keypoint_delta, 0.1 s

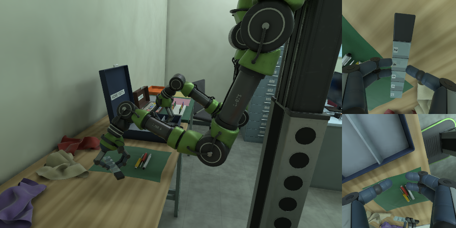R -31 402 1079, -5 99 -9, 87 0 -50, 24, tips 0 -21 129, 12 20 131, -12 20 131. L -209 479 739, 0 100 0, -83 0 -56, 24, tips 0 21 128, 12 -20 130, -12 -20 130. Base. Camera 1356, 1 31 95, 100 -5 0

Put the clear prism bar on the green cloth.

R500500500t500500500i500500500m500500500 L523499536510499513491499486t500495498i500504498m500504498 B500500500
